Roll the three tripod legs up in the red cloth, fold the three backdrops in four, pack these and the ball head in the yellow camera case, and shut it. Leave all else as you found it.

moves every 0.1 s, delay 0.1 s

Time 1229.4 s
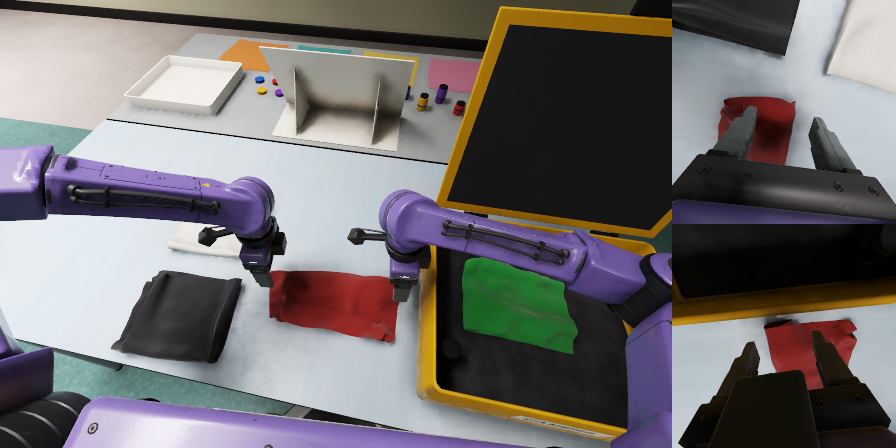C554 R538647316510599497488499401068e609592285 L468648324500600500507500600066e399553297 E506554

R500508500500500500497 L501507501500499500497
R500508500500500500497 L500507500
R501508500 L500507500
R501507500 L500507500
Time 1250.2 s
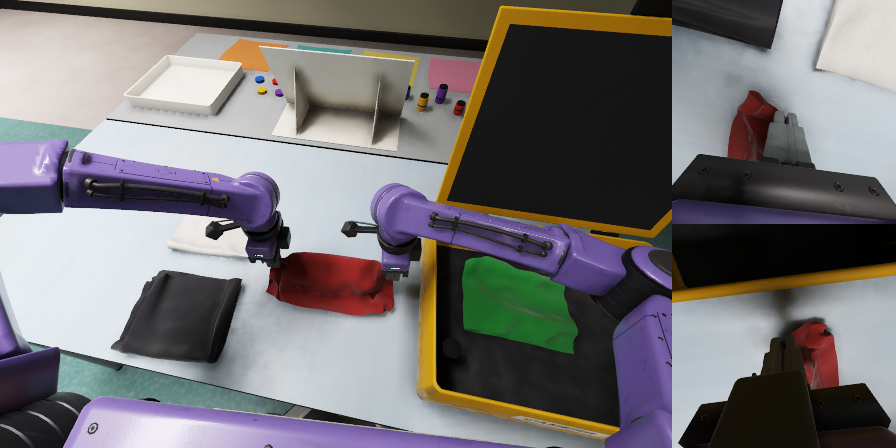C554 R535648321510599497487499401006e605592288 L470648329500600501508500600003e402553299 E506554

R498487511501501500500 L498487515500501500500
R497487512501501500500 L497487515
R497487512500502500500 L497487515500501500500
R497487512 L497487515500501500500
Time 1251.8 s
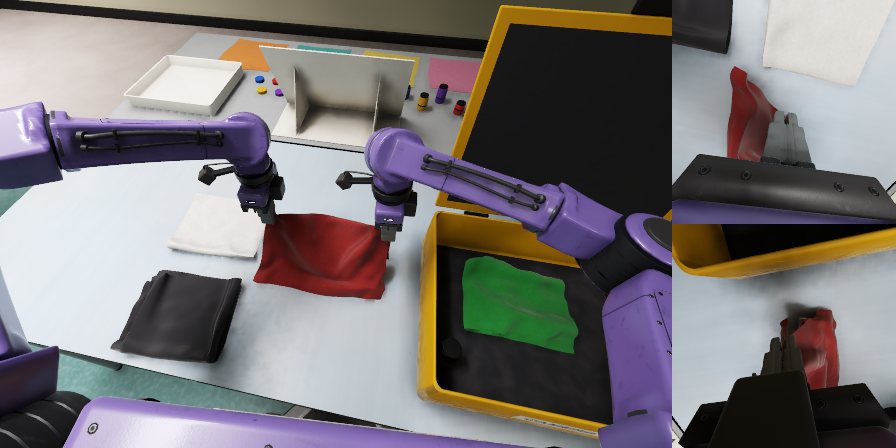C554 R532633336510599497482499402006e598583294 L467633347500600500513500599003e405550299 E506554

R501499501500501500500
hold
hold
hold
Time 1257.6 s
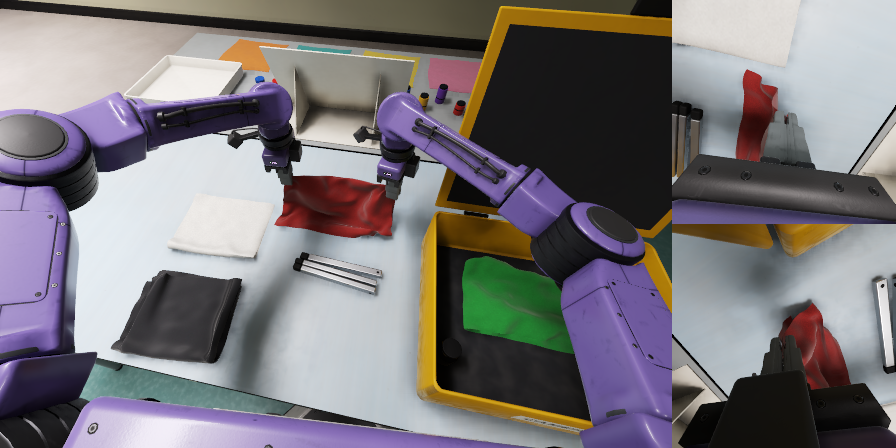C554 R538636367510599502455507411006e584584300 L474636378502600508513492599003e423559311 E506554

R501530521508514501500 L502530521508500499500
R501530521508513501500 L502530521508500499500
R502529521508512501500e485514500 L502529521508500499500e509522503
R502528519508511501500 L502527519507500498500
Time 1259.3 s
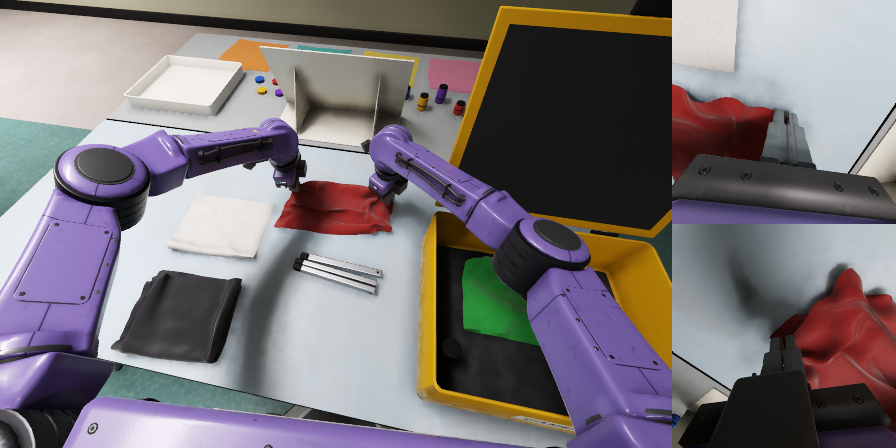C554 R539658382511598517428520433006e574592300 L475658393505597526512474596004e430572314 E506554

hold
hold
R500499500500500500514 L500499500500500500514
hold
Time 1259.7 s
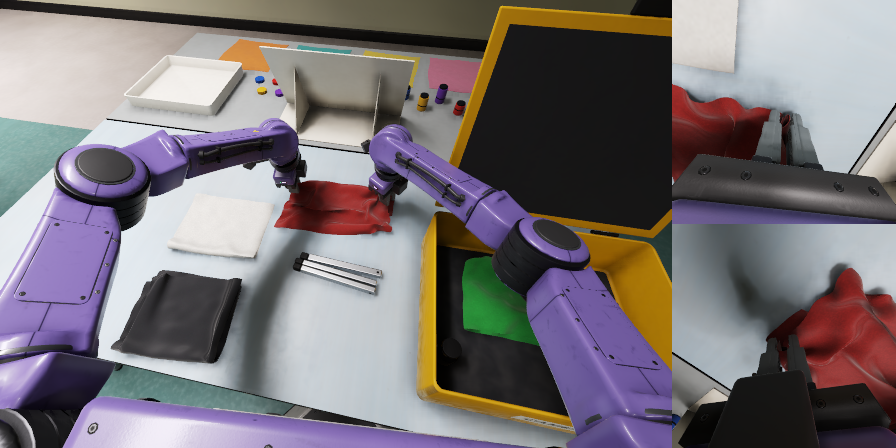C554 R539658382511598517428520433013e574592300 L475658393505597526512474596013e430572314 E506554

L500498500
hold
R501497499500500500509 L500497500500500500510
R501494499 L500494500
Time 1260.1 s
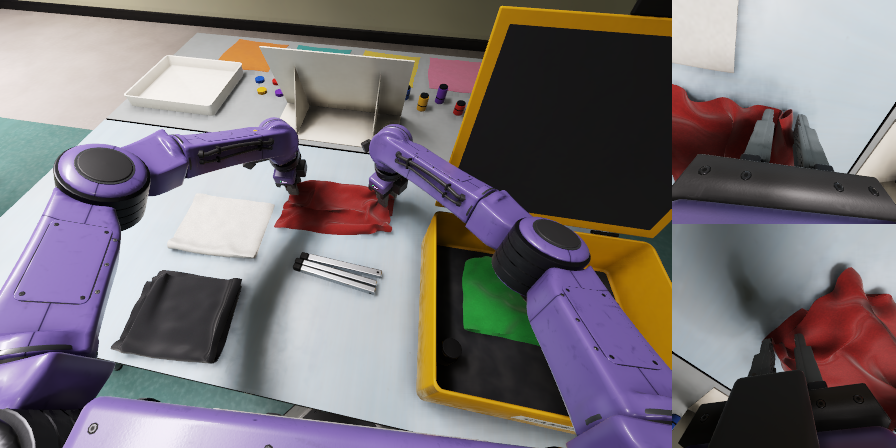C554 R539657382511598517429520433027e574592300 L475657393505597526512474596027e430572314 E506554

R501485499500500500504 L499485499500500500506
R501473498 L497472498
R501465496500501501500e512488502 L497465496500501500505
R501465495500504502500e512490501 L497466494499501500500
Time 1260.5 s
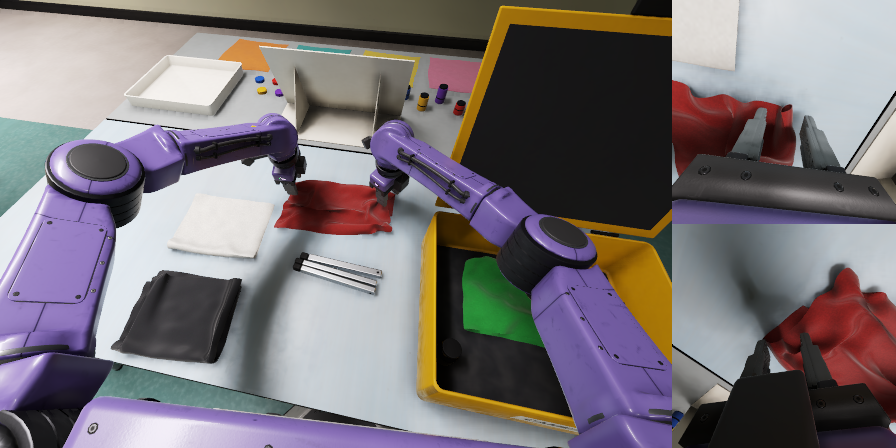C554 R539654381511598517429520433040e575590300 L475653393505597526512474596043e429570313 E506554

R500471494500509503500e510492500 L501473489497502501506
R499479493500514504500 L506480483495502501500
R497484492499517505500 L513484474494503502505
R496486491499519506500 L518487466494503502500e495486496
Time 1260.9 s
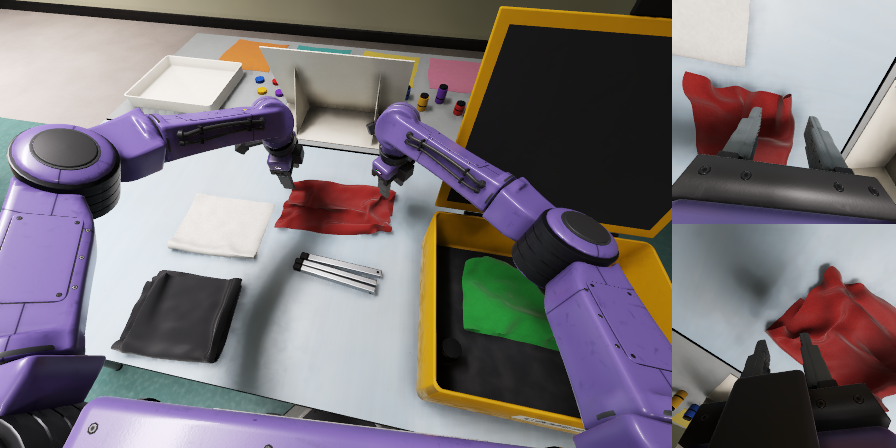C554 R540644380510598517423518439040e580587300 L475644390505597524514476596054e426563312 E506554

R496488489500519506500 L522489459494504502505e494486495
R495490488500519507500 L524490454494504502500
R495492488500519507500 L526493451493504502505
R495493488500520507500 L526495450493503502500
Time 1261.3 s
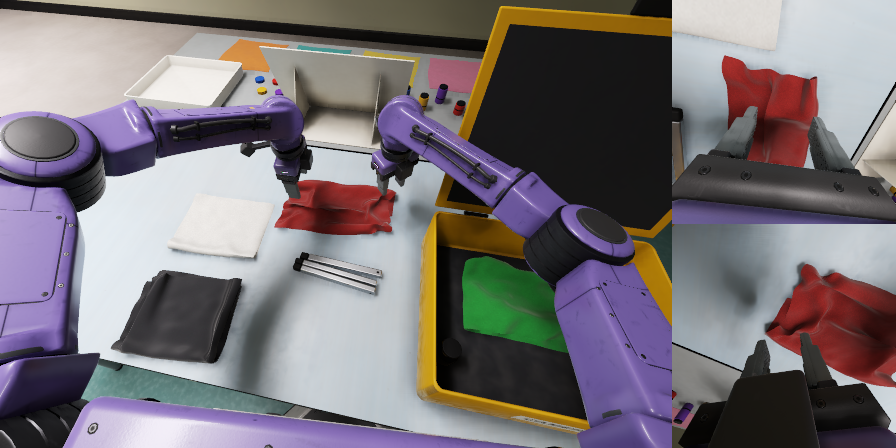C554 R538639377507599515411513457040e583585300 L481640378503598517518482597064e424558311 E506554

R495494488499520506500 L526498450493503501505
R495496487497520504500 L524500451494504501500e503490498
R495497486495519503500 L523503451494504501505e504493499
R495498485494519503500 L523506451495504501500e505493499
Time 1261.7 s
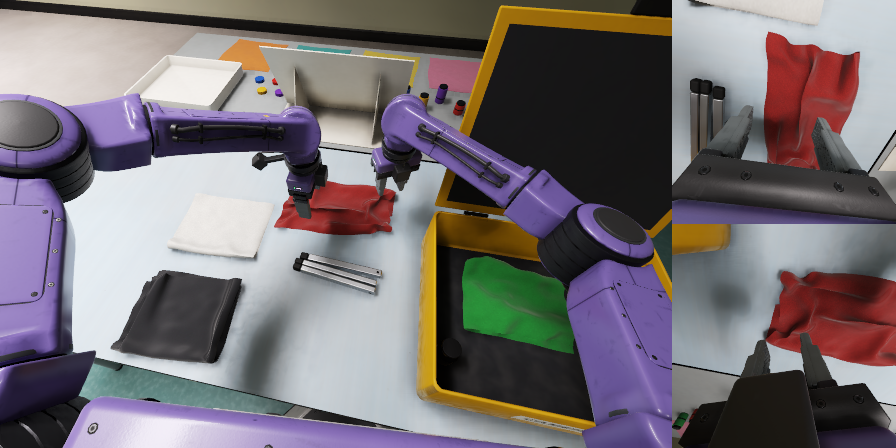C554 R536637373503599513403506478040e586584299 L489638362502599511522489597074e425553310 E506554

R494498485494519503500 L523509450495504501504e508494500
R495498484494519502500 L524512448495504501500e511496501
R495499484494519502500 L523513448495504501504e513498502
R495499485495517502500 L521514451495503501500e514500503
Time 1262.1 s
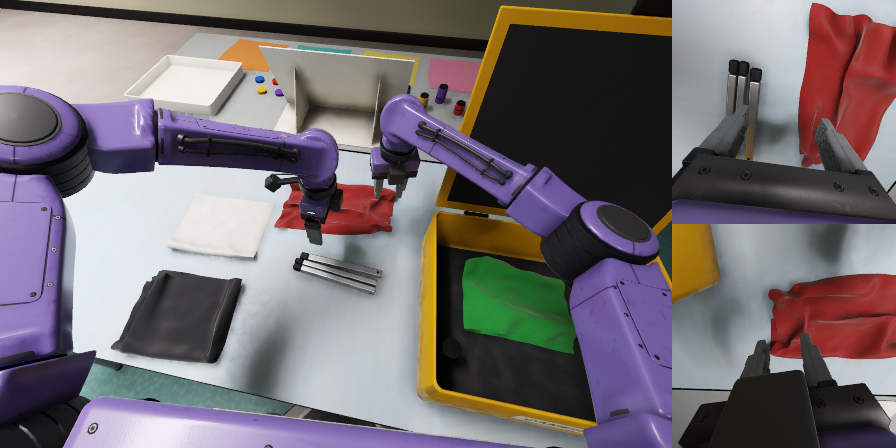C554 R535637368502600506400502499040e586582299 L497641346501600505527495596083e427551310 E506554

R496499487496514502500 L517512459496503501500
R497500490497510501500 L513510469
R498500494498506501500 L508506481
L504504490499501500500
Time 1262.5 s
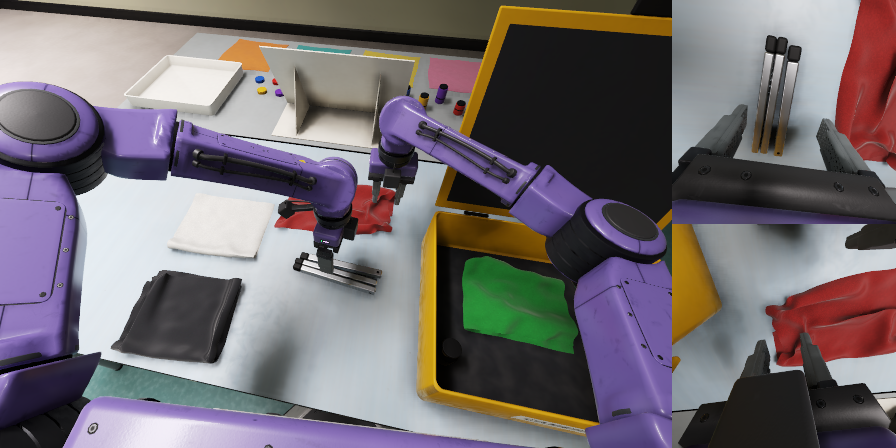C554 R533636363500600501401500516040e588581299 L503645332500600501530499595087e432551310 E506554

L501501497
hold
hold
L500503500
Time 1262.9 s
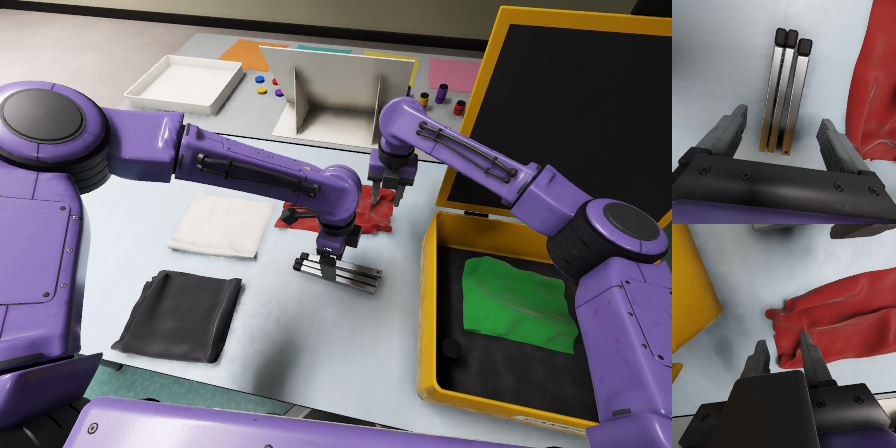C554 R533636363500600500402500519040e588581299 L504646329500600500531500595087e433551310 E506554

L501507500500500500497
L501514499
L501520499500499500495
L501525499
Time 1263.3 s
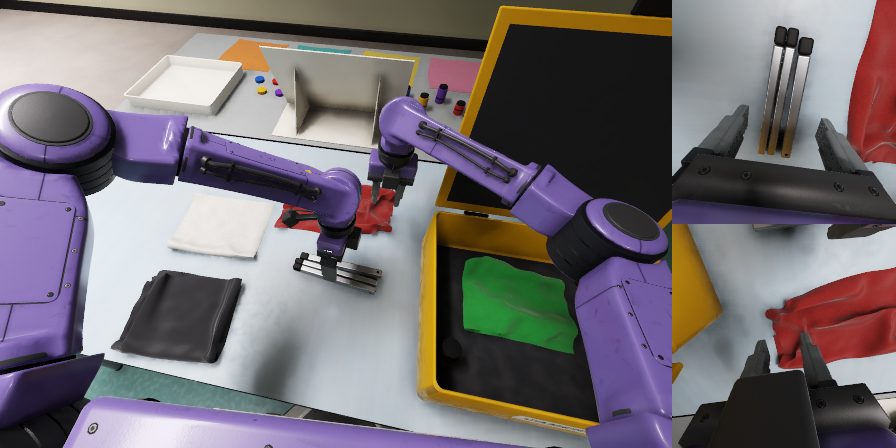C554 R533636363500600500402500519040e588581299 L504648329500600500531500595080e433552311 E506554

L501526500e506516505
L501525500e505517505
L500521500500500500496
L500517500
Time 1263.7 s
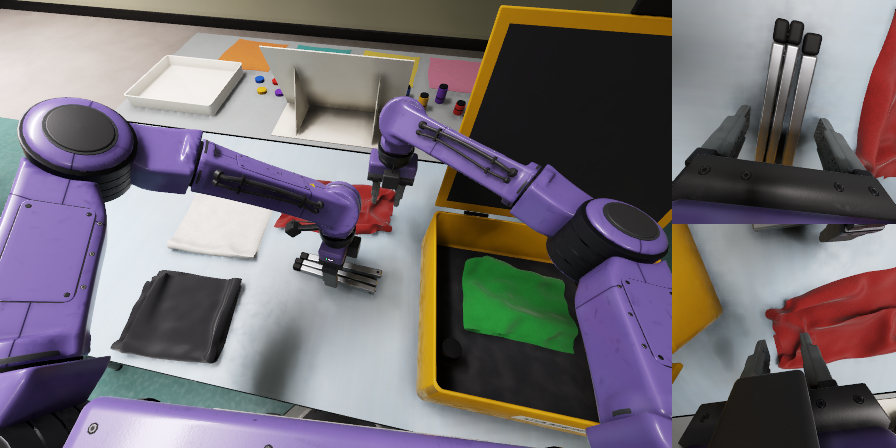C554 R533636363500600500402500519040e588581299 L505657329500600500530500595076e435556312 E506554

R500500499 L500513500
L500508499
L500505500
L500502500
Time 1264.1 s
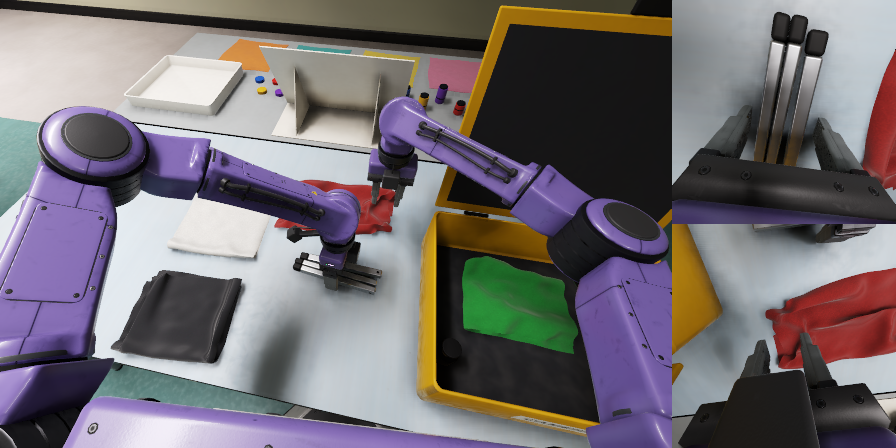C554 R533636363500600500402500519040e588581299 L505661329500600500530500595077e436559313 E506554

hold
hold
L500500500500500500492
hold
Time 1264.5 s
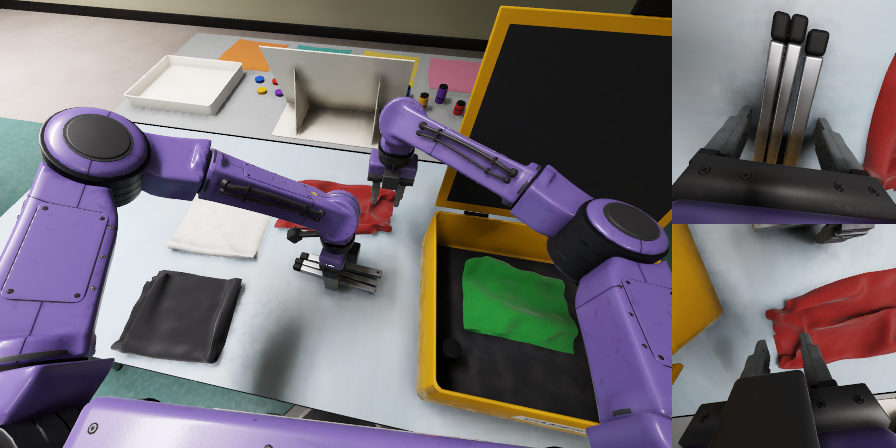C554 R533636363500600500402500519040e588581299 L505661329500600500530500595072e437560313 E506554

L500500500500500500491
hold
L500500500500500500494
hold
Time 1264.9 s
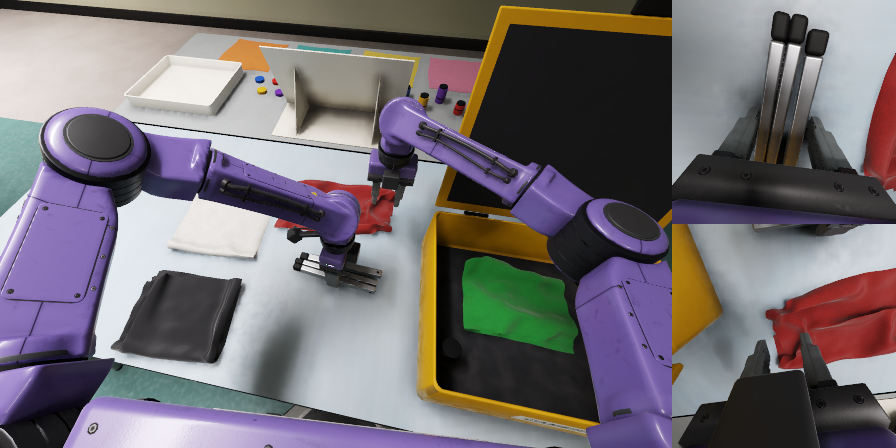C554 R533636363500600500402500519040e588581299 L505661329500600500530500595053e437560313 E506554

L500500500500500500493
hold
L500500500500500500496
hold
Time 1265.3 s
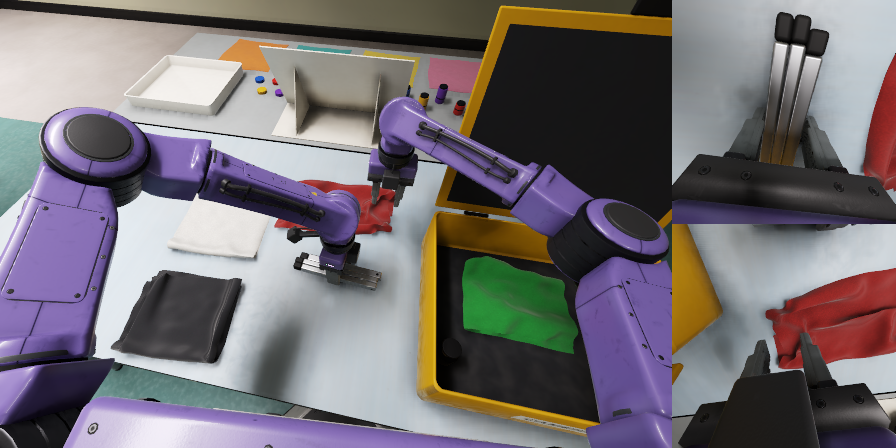C554 R533636363500600500402500519040e588581299 L505661329500600500530500595046e437560313 E506554

L500500499500500500491
hold
hold
L500500500
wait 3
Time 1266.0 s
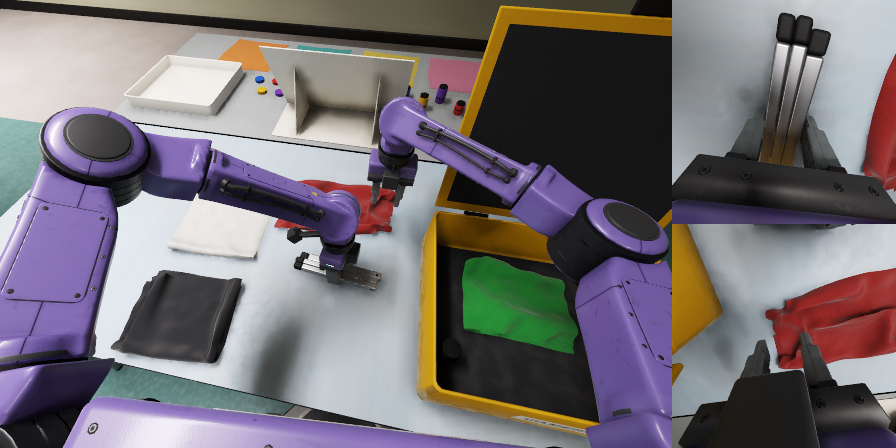C554 R533636363500600500402500519040e588581299 L505661329500600500530500595045e437560313 E506554

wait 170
L500498500
L500495499
L499491497500499500500
L499487494
L498487489500498500500
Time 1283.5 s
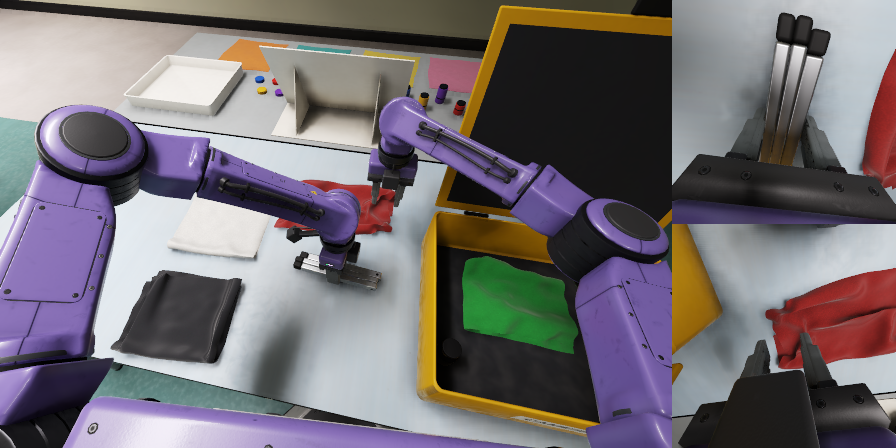C554 R533636363500600500402500519040e588581299 L504660328500600500529500596045e436559313 E506554

L497488483500498500500
L494491472500497500500e492488496
Re499504500 L491493461e491486495
L488495452500497500500e491485494
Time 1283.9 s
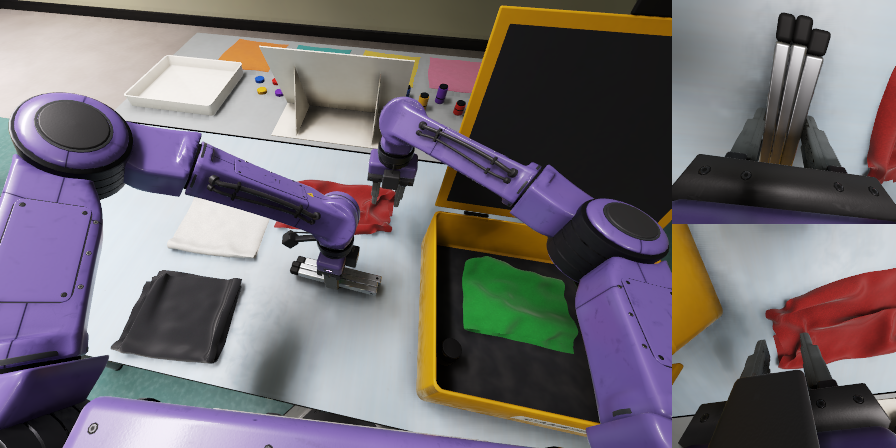C554 R533636363500600500402500519040e588581299 L503656322500600500527500596045e435555312 E506554

L487497446500497500500e495484494
L487498446499497500500e498485494
L488499446499497500500e502486495
L488501447499497500500e505489496
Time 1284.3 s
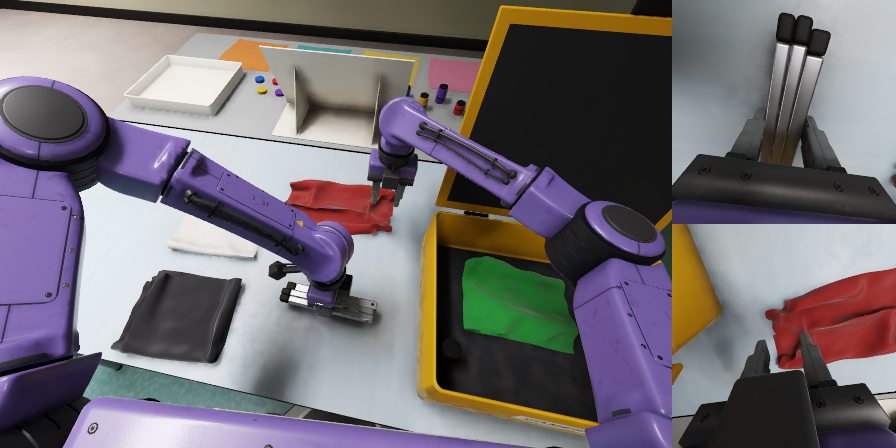C554 R533636363500600500402500519040e588582299 L499655306501600500524499597045e433550310 E506554

L488504447500497500500e509491498
L488506451500497500500e511495499
L490507456499497500500e512497501
L492507466e512501501
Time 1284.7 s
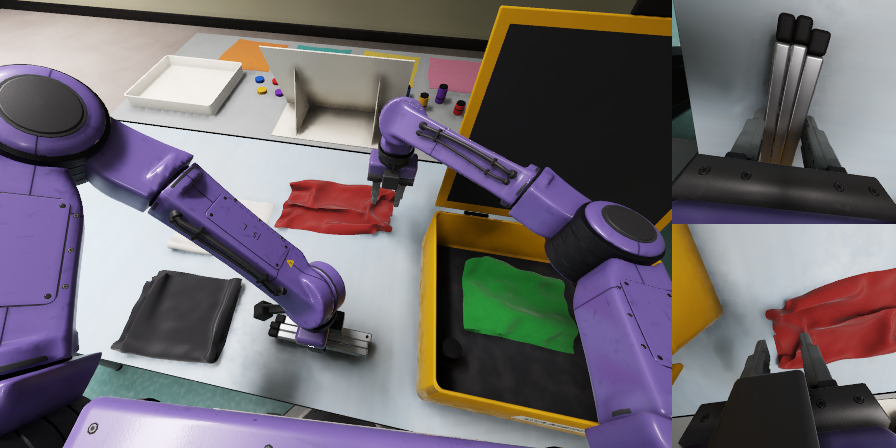C554 R533636363500600500402500519040e588582299 L496657289501600501520499598045e435546309 E506554

L495508476499498500500
L497509485
L498508491
L499507495
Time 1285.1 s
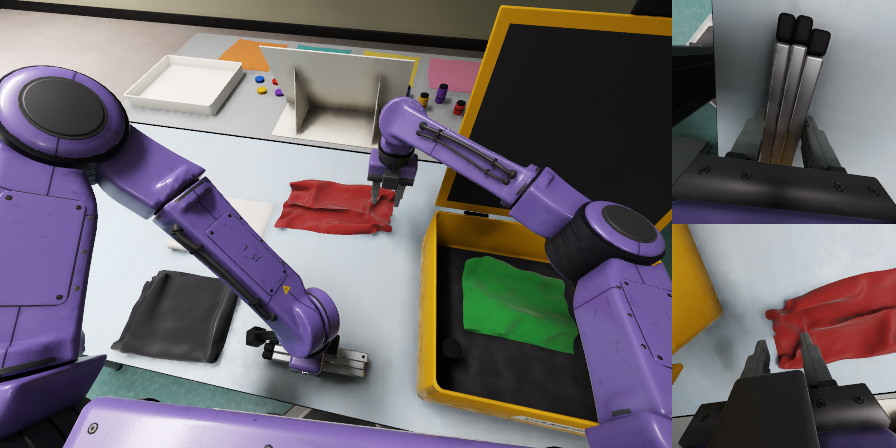C554 R533636363500600500402500519040e588582299 L494659281501600500518500598045e439547310 E506554

L499505498
hold
hold
hold
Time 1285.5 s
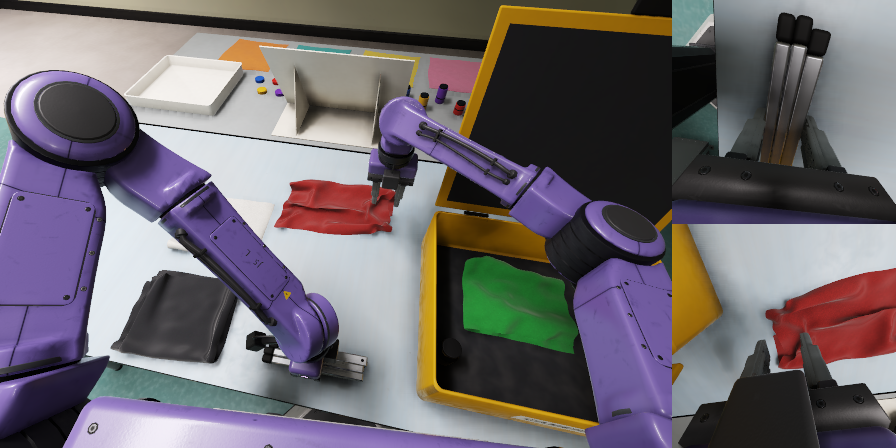C554 R533636363500600500402500519040e588582299 L493661280500600500518500598045e440548310 E506554

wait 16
L500500500500500500512
hold
hold
hold
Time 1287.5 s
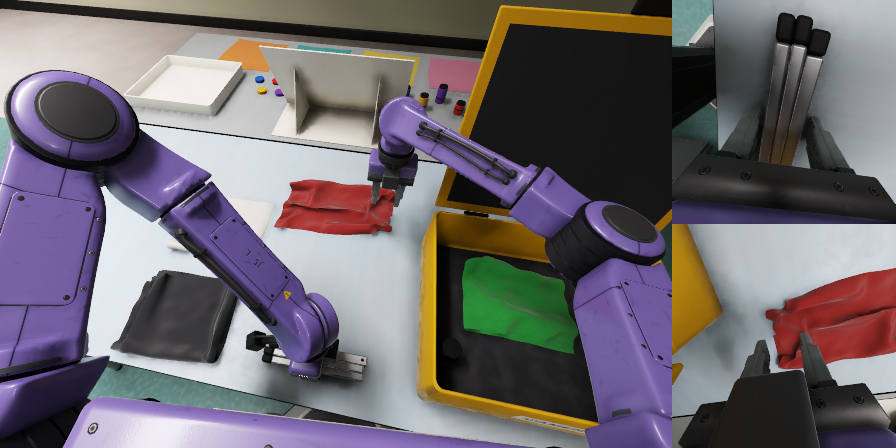C554 R533636363500600500402500519040e588582299 L493661281500600500518500598057e440548310 E506554

L500497499
L500493499
R500501500 L500485500
R500502500 L500479501500501500500
R499503500 L500475502501502500500e487483492
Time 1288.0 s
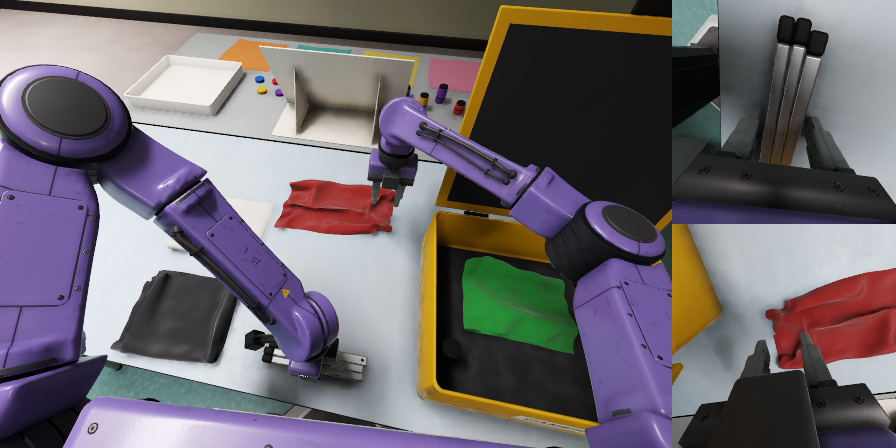C554 R533636363500600500402500519040e588582299 L493658280500600500518500598057e439547310 E506554

R499503500 L499473503501505500500e485484491
R499503500 L498474508500511500500e479487491
R499503500 L496476514500517501497e474491492
R499504499 L493478523500522501500
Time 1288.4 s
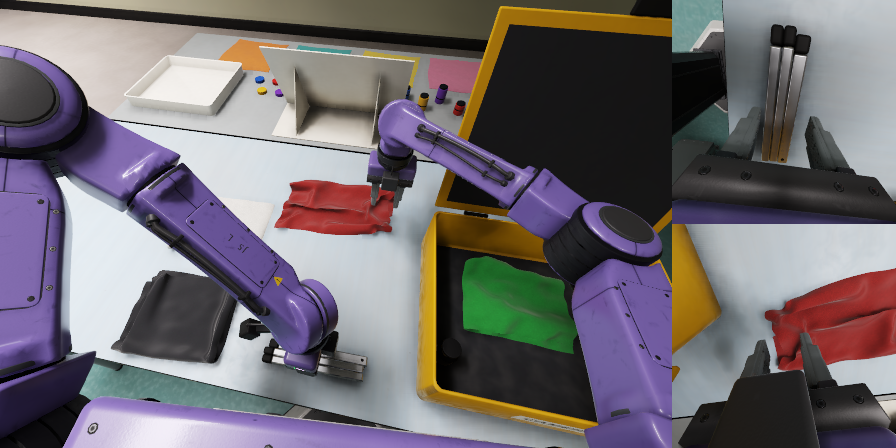C554 R533638363500600500402500519040e587583299 L493650282501600500525499597054e435541307 E506554

R499504499499499500500 L490479531500524501500
R499504498 L488480539500524500500
R499504498 L486482545500524500497
R499504498500499500500 L485484550500524500500e463511491
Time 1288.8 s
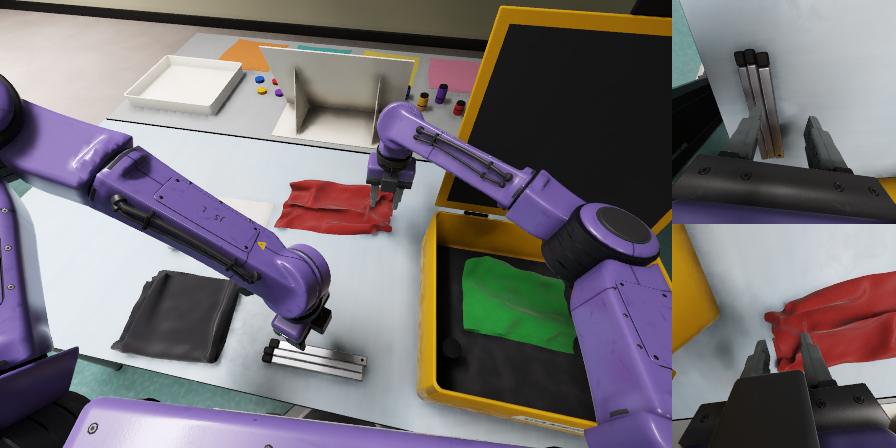C554 R533639362500600499402500518040e587583299 L490643292500600500550500587051e423540304 E506554

R499504498 L485486553500525500500e467514492
R500504498500499500500 L485488553500525500500e473516494
R499505498500499500500 L486491553500525501497e479516497
R499505498 L487494551501524501500
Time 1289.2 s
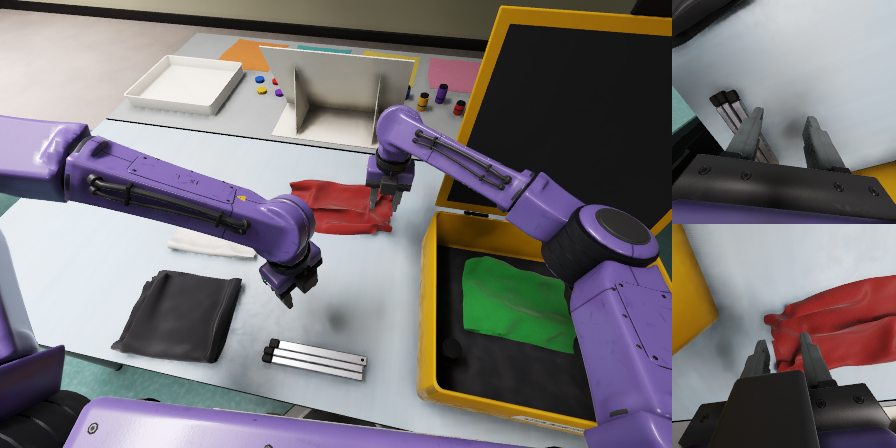C554 R532640362500600500401500517040e587584299 L485638309501600500572500570048e412544301 E506554

R499506498500499500500 L488497548501524501500
R499506498500498500500 L489500547501524500500
R500506498 L490502546500525500500
R499506498 L490504546500525500500
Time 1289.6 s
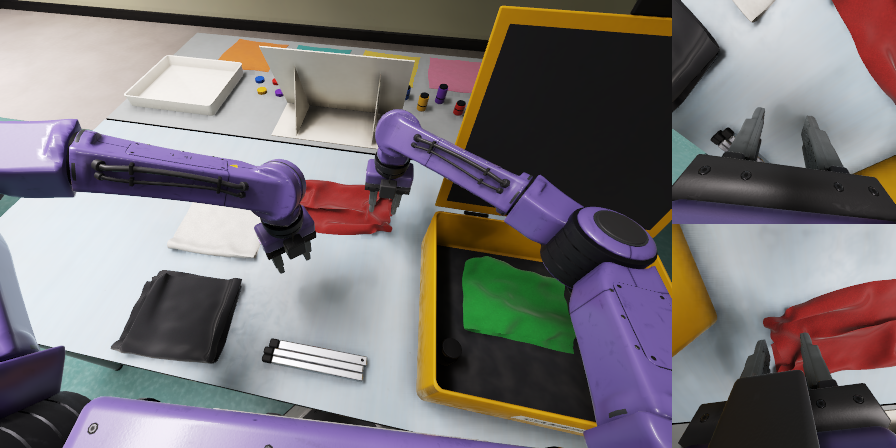C554 R532642361500600500401500515040e587585298 L481637325500600500588500548048e408549301 E506554

R499506498500499500500 L490507546501525500497e501519507
R499507498 L491509546501524500500e502521508
R498507498500499500500 L491511547501524500500
R499507498500499500500 L491513548501524500500
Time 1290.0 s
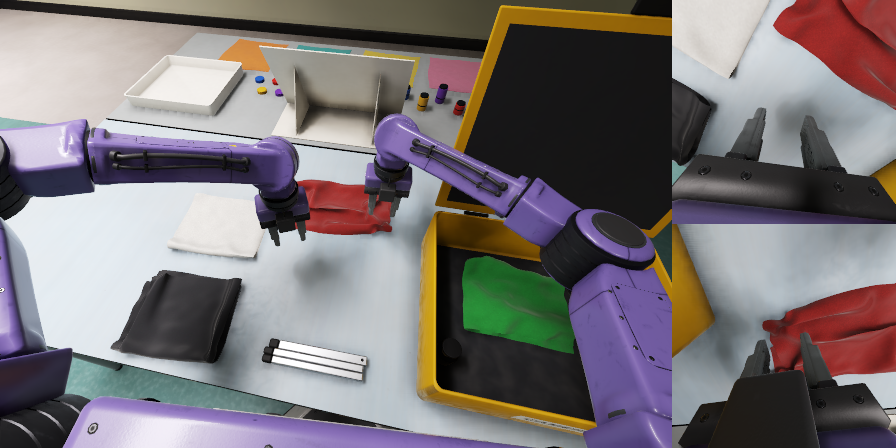C554 R532644361500600500401500514040e588586298 L478640340500600500598500522045e408555303 E506554

R499508498 L491515548501524500500
R499507498500499500500 L493516545501523500500
R499507499500499500500 L494516540501520500497
R499505499 L496513531501516500500
